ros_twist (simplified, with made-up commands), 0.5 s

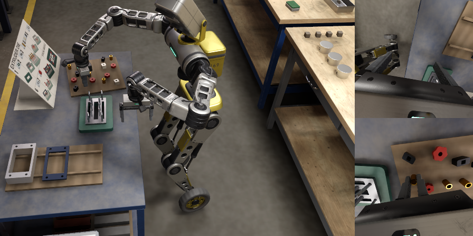R 516 -217 47, 0 0 -100, 8 -100 0, 16. L 360 242 180, 0 0 -100, 98 -21 0, 110. Base. Camera 646 1340 1320, -28 -65 -71, -94 34 6

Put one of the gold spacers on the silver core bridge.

right_twist: {linear: {x: -0.016, y: 0.150, z: 0.133}, angular: {x: 0.00, y: 0.00, z: 0.00}}
right_gripper: {position: 0.000}
left_twist: {linear: {x: 0.000, y: 0.000, z: 0.000}, angular: {x: 0.00, y: 0.00, z: 0.00}}
left_gripper: {position: 0.110}
cmd_vel: {linear: {x: 0.000, y: 0.000}, angular: {z: 0.000}}
